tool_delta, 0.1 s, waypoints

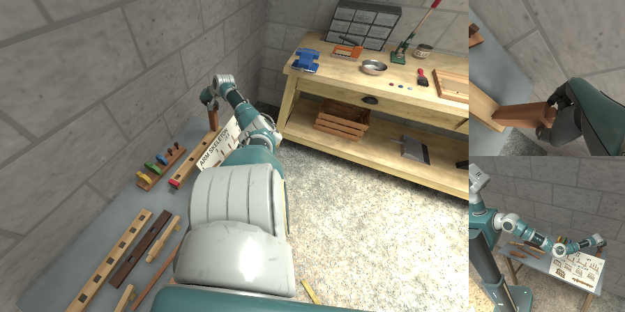R -112 594 769, 16 93 34, -90 0 43, 21, tips 12 20 125, 15 68 125, 6 45 63, -10 43 56, -22 42 51. Base. Head -84 52. Camera 792, 0 79 61, 100 0 0

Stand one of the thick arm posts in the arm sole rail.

R501500500500500500503t500496500i500504500m500500500r499500501l500500500 B500500500 E503499
